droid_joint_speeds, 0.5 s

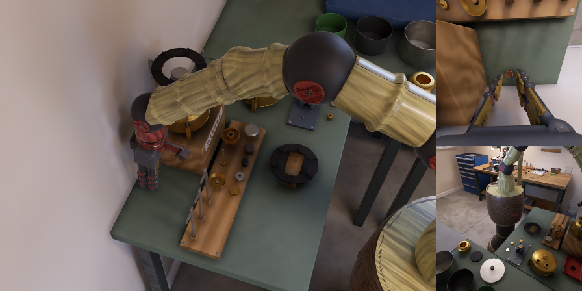R joints -22 35 28 71 0 39 -4, 691 263 57, 11 5 -99, -43 90 -1, 33. Torso joints 265. Camera 83 616 1162, 41 -40 -82, -71 -70 -2

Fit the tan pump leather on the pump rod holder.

[0.01, 0.15, -0.03, -0.11, 0.02, 0.07, -0.02, 0.75, 0.000]
